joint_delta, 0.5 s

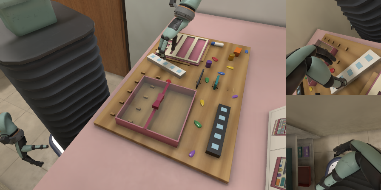R joints -28 13 -19 65 -144 2 -79, 136 -235 552, 67 57 -47, -5 -60 -80, 81, tips 13 -10 103, 18 89 104, 3 90 105. L joints 30 76 -49 109 124 -61 -52, 354 275 887, 0 -1 -100, -2 100 -1, 49, tips 13 -9 105, 18 -70 106, 3 -70 105. Torso joints 311. Base. Camera 661 -176 1255, -47 48 -74, 74 68 -2

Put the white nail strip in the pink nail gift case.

R500500500501500500500500t500500500i500500500m500500500 L494468483470493481450501t500500500i500500500m500500500 B500500500
